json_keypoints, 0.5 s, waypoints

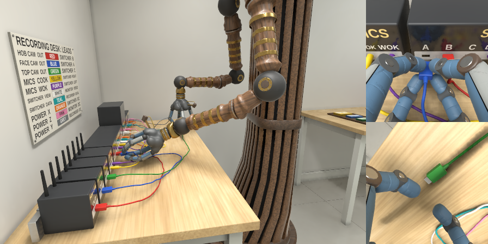R 384 -216 54, 0 0 -100, 99 15 0, 33, tips 0 -26 163, 146 0 158, 0 26 162, -146 0 158. L 621 251 59, 91 16 -38, 39 -65 65, 19, tips 0 18 178, 17 2 178, 0 -20 179, -20 1 178. Base. Camera 334 1179 436, 3 -97 -25, -100 -2 -3
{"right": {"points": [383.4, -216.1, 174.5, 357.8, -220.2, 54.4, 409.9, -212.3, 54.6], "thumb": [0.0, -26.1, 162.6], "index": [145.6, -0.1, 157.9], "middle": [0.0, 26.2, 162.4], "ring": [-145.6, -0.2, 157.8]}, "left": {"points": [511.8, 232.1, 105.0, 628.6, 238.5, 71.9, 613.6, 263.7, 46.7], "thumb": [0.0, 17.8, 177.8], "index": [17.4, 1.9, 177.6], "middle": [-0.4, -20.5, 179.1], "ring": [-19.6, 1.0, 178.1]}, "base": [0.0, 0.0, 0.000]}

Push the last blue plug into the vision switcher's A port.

{"right": {"points": [383.5, -216.2, 174.4, 357.8, -220.4, 54.3, 410.1, -212.4, 54.5], "thumb": [0.0, -25.4, 162.5], "index": [146.1, -0.1, 158.0], "middle": [-0.1, 27.0, 162.3], "ring": [-144.8, -0.2, 158.2]}, "left": {"points": [524.1, 234.3, 92.1, 639.8, 246.0, 60.2, 631.3, 261.4, 44.1], "thumb": [0.0, 16.6, 177.3], "index": [14.9, 0.2, 176.4], "middle": [-0.2, -15.7, 176.9], "ring": [-15.9, 0.3, 176.4]}}
